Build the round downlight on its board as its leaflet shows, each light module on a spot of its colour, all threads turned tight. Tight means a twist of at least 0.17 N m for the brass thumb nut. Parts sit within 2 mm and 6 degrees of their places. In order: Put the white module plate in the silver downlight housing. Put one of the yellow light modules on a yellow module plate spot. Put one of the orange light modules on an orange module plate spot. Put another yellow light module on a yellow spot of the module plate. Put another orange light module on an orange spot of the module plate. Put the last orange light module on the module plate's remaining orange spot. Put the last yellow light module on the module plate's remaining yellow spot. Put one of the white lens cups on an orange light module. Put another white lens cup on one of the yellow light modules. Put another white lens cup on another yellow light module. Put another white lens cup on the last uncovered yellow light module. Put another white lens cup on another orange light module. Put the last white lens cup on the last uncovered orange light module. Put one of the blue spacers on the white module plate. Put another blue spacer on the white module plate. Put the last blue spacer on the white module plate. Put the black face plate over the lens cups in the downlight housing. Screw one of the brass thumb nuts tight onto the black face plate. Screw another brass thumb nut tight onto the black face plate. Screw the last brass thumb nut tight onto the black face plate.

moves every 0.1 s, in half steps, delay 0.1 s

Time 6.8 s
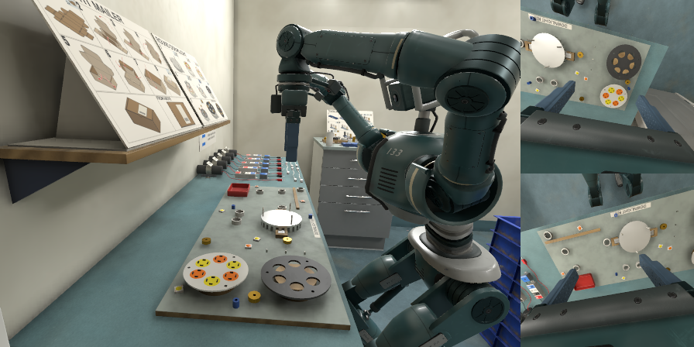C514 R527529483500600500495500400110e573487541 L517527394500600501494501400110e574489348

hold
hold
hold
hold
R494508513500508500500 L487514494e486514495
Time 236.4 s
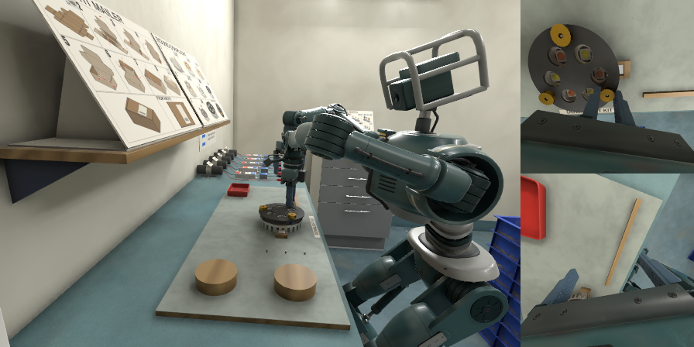C514 R531569519500600499589500545110e586510571 L528583468500600500543500590024e536517394

L500500500500602500500
L500500500500602500500
L500500500498604499500
L500500500498604499500
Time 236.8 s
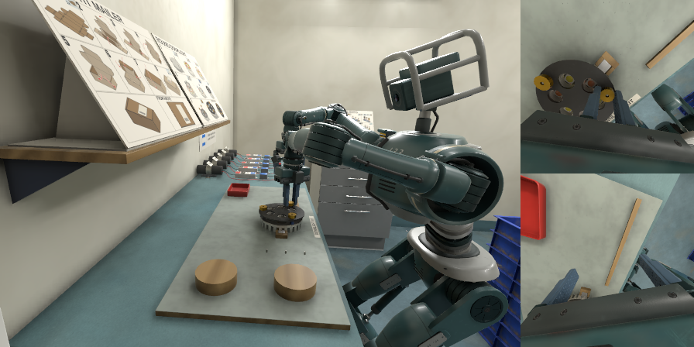C514 R531569519500600499589500545110e586510571 L528583468500600500594500535024e535521393

L500500500500602500500
L500500500500604500500
L500500500498604499500
L500500500498602499500
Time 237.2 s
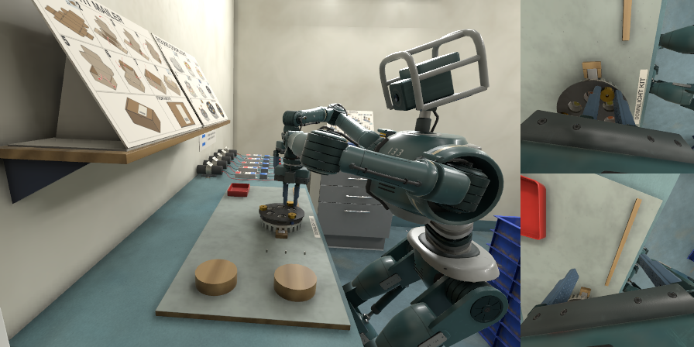C514 R531569519500600500589500545110e586510571 L528583468500600500591500459024e534525393

L500500500500602500500e498508499
L500500500500604500500
L500500500498602499500
L500500500498602499500
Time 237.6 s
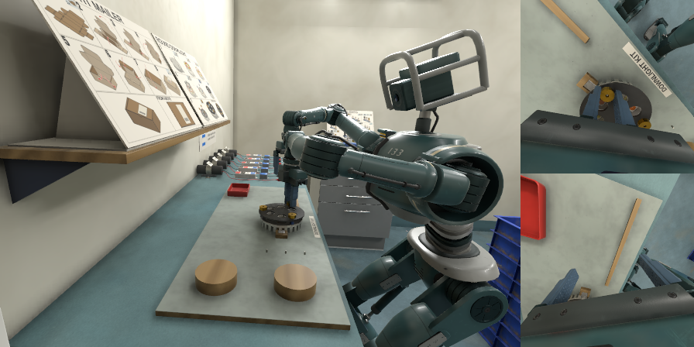C514 R531569519500600499589500545110e586510571 L528583468499600500536500407024e533528393

L500500500498604499500
L500500500500492500500
hold
hold
